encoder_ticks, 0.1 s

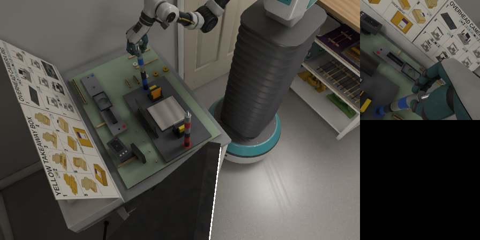R joints 37 15 94 6 -93 10, 580 -348 1088, 1 -3 -100, 98 -22 2, 13, tips 15 31 123, 23 56 124, 5 63 125, -10 43 56, -22 42 50. Torso joints 447. Base. Camera 1094 392 1948, -38 -37 -85, -69 73 -1
2468,2219,3114,2119,988,2157,13,15,31,123,23,56,124,5,63,125,-10,43,56,-22,42,50,447,0,0,2048

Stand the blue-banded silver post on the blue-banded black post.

2462,2219,3115,2119,994,2158,0,12,53,115,23,54,124,6,43,115,-10,43,56,-21,42,51,447,0,0,2048
